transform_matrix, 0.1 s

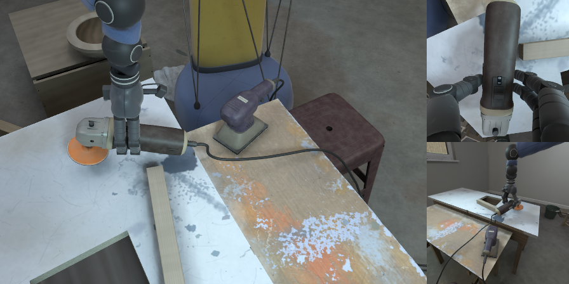R 744 -464 181, -3 -8 -100, 98 -18 -1, 57, tips 0 -39 176, 15 39 179, -15 40 179. Camera 1474 -425 997, -62 14 -77, 22 98 0
matrix: 0.177 0.984 -0.027 0.744 0.981 -0.179 -0.079 -0.464 -0.082 -0.012 -0.997 0.181; gripper: 0.057; thumb: 0.000 -0.039 0.176; index: 0.015 0.039 0.179; middle: -0.015 0.040 0.179

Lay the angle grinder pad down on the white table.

matrix: 0.182 0.983 -0.021 0.738 0.979 -0.183 -0.091 -0.496 -0.093 -0.004 -0.996 0.163; gripper: 0.041; thumb: 0.000 -0.008 0.166; index: 0.015 0.012 0.171; middle: -0.015 0.013 0.171
